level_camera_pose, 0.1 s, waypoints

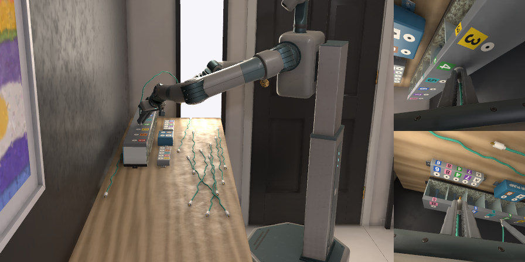R -79 646 2765, -71 70 -13, 19 0 -98, 10. L -284 689 2463, -47 71 53, -76 -1 -65, 10. Base. Camera 827, 0 29 96, 100 -1 0
R480662941429570487519500402010 L429672866453571553424499435010 B500500500

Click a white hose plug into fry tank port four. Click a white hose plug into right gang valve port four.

R480662941430570487519500402000 L430681864456575549425500434000 B500499500
